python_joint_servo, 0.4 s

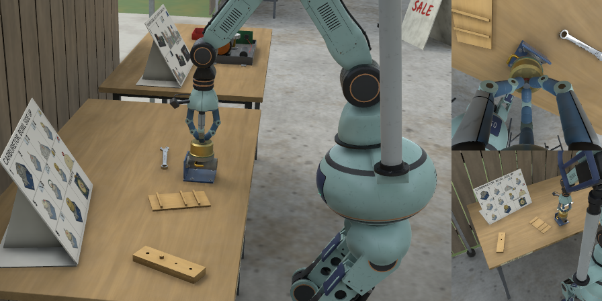R joints -1 20 116 -1 36 88, 415 2 127, 0 -1 -100, 5 -100 1, 11, tips 0 -14 144, 11 7 144, -11 6 144. Torso joints 276. Base. Camera 198 1832 852, 7 -92 -38, -99 -10 4
arm.servo_j([-0.009, 0.346, 2.031, -0.013, 0.629, 1.536])
arm.gripper.move(0.011)
arm.move_thumb(0.000, -0.014, 0.144)
arm.move_index(0.011, 0.007, 0.144)
arm.move_middle(-0.011, 0.006, 0.144)
torso.move(0.276)
base.move(0.000, 0.000, 0.000)

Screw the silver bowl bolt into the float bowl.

arm.servo_j([-0.010, 0.346, 2.032, -0.011, 0.629, 0.725])
arm.gripper.move(0.027)
arm.move_thumb(0.000, -0.021, 0.148)
arm.move_index(0.019, 0.011, 0.148)
arm.move_middle(-0.020, 0.011, 0.148)
